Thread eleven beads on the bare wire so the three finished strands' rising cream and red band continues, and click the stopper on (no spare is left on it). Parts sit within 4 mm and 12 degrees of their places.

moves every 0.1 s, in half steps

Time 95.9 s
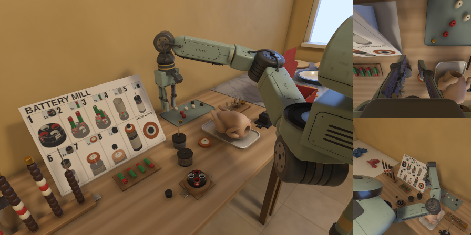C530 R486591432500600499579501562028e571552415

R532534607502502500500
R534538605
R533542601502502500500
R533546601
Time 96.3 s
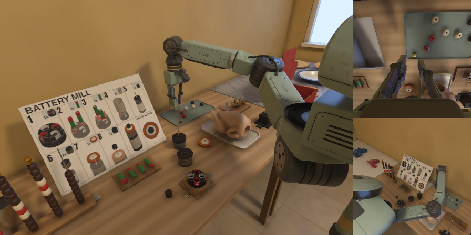C530 R493599454500600499579501561028e573557416

R534552603502502500500
R531552597502502500500
R530552591502502500500
R527550582
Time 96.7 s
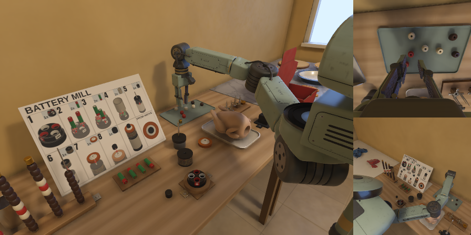C530 R501610474500600499580501560028e570563418

R521542566
R513530545
R505516528
R502510516502502500500
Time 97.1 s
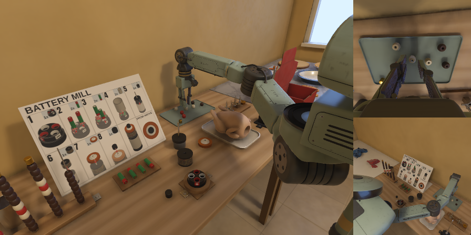C530 R504615483500600499580500560028e566566418

hold
hold
hold
hold
R500506500
